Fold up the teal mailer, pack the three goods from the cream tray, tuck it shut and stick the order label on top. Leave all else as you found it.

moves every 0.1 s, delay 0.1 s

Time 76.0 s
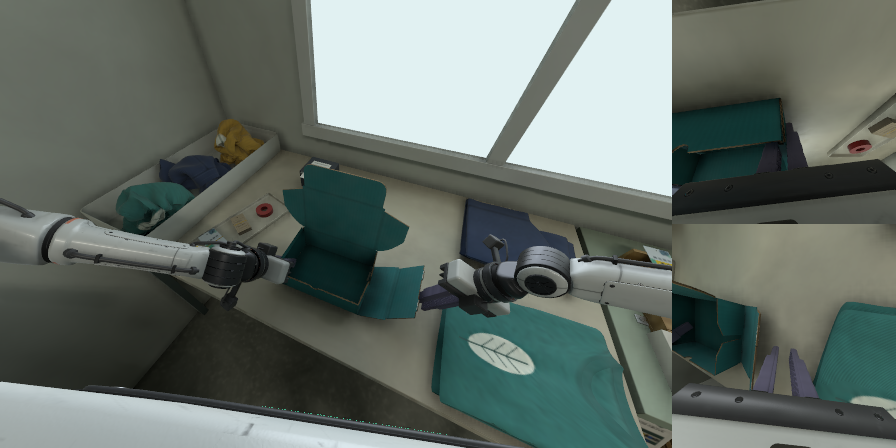C549 R549637306458589518582545466020e628541250 L466640338523581553408500539009e387546292 E507549

R492499504
R484496507500500500500
R482492508
R484486507
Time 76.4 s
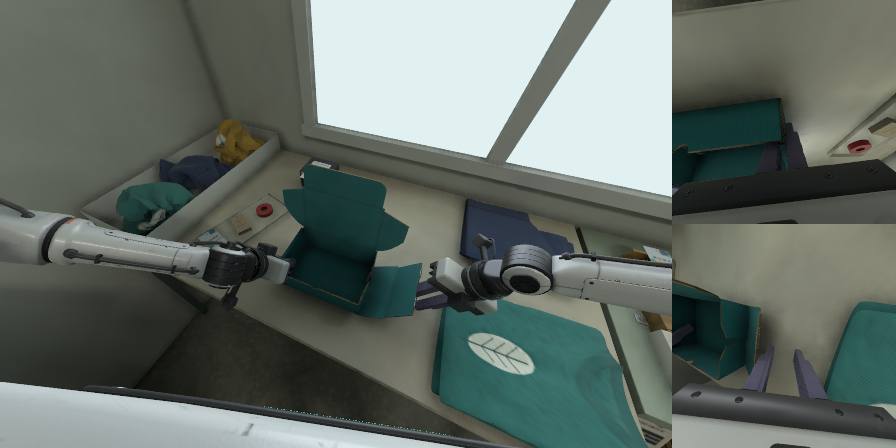C549 R544637308459589518582545465047e626542255 L466640338523581553408500539009e387546292 E507549

R483481507
R480480508e491490516
R475481510
R472483512
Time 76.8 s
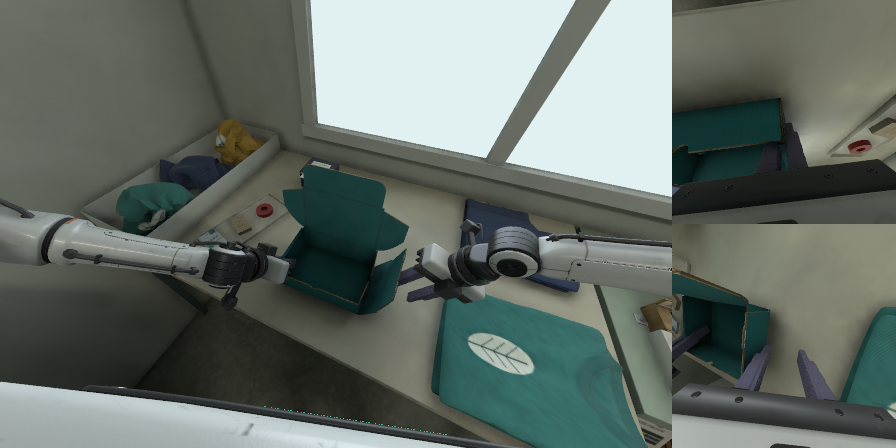C549 R536630312459589518582545465050e623540261 L466640338524581553408501539009e386547292 E507549

R474488511
R478493509
R479497509
R478499509
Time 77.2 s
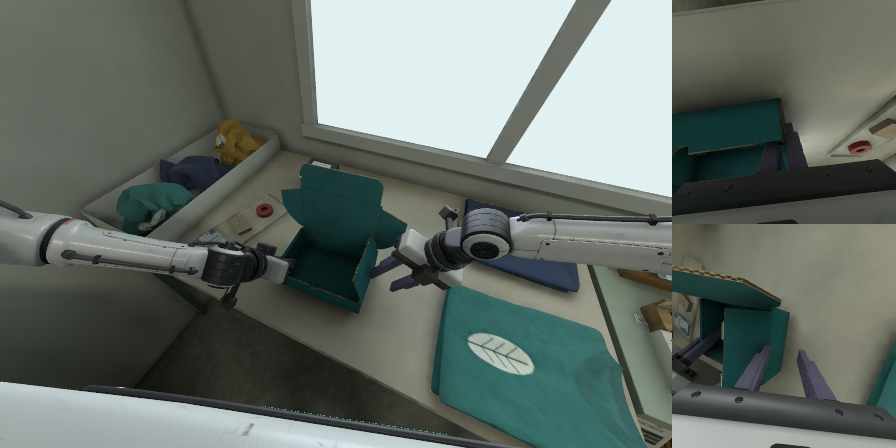C549 R526626316459590518582544465049e616539270 L466640338524581553408502539009e386546291 E507549

R474499510
R472500510e481501518
R480504507500500495500
R491508503500500488500
